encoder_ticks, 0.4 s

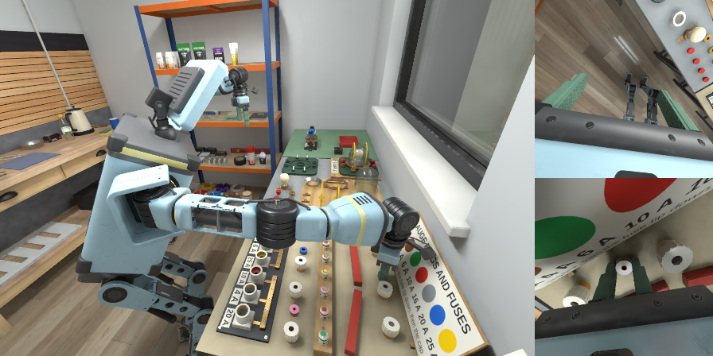R joints 121 44 -104 36 -79 84 -136, 629 -533 870, 0 0 -100, -79 -61 0, 25. L joints 160 47 -102 93 -61 107 -133, 479 282 1157, 0 0 -100, 0 -100 0, 110. Torso joints 376. Base. Camera 164 -874 1461, 30 83 -47, 93 -37 -6
3421,2544,870,2458,1147,2999,500,25,3868,2586,886,3106,1349,3260,536,110,376,0,0,2048

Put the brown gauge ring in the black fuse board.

3431,2549,870,2470,1145,3006,507,0,3868,2586,886,3107,1349,3260,536,110,376,0,0,2048
